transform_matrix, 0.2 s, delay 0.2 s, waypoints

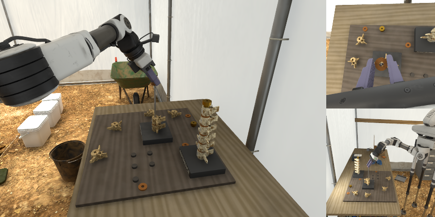R 796 -201 254, 50 -18 -84, -34 -94 0, 25. Base. Camera 293 -732 502, 64 62 -45, 70 -72 0
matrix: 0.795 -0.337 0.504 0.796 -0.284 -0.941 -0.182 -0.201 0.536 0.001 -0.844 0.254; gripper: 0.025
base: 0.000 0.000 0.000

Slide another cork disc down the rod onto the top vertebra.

matrix: 0.795 -0.337 0.505 0.796 -0.284 -0.941 -0.182 -0.201 0.536 0.001 -0.844 0.229; gripper: 0.000
